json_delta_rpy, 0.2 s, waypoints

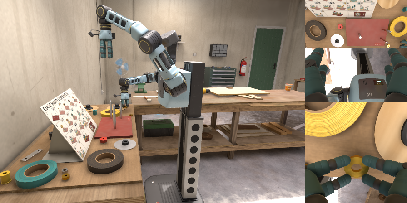R 363 -296 865, -1 0 -100, 14 -99 0, 16, tips 19 -16 108, 19 17 108, -19 17 108, -19 -16 108. L 448 118 1301, 0 0 -100, 0 -100 0, 112, tips 19 66 131, 19 -66 131, -19 -66 131, -19 66 131. Base. Camera 336 1197 1322, -13 -96 -26, -99 13 2

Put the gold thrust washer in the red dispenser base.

{"right": {"position": {"x": 42.1, "y": -41.5, "z": 23.3}, "rotation": {"roll": -0.1, "pitch": -0.1, "yaw": 0.0}, "grip": 0.01, "thumb": {"thumb_x": 0.0, "thumb_y": 2.4, "thumb_z": -1.4}, "index": {"index_x": 0.0, "index_y": -3.3, "index_z": -1.7}, "middle": {"middle_x": 0.0, "middle_y": -4.9, "middle_z": -3.0}, "ring": {"ring_x": 0.0, "ring_y": 3.3, "ring_z": -1.7}}, "left": {"position": {"x": 0.3, "y": 0.0, "z": -0.2}}, "base": {"forward": 0.0, "left": -0.1, "turn_left": 0.0}}
